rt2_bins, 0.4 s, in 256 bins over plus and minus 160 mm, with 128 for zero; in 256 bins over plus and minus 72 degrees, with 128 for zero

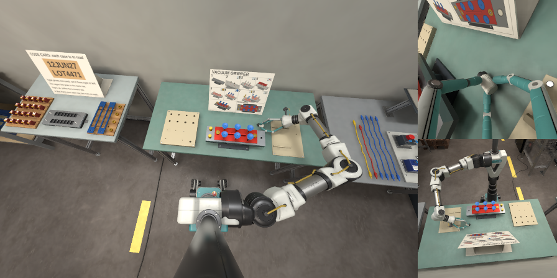R 577 -395 19, 15 72 -68, -14 -67 -73, 24, tips 0 -18 199, 16 9 199, -17 9 199. Base. Camera 102 -10 954, 36 1 -93, 1 -100 -1

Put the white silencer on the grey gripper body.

0 124 130 160 124 119 137 246 128 128 128 128 128 128 128 128 128 128 128 128
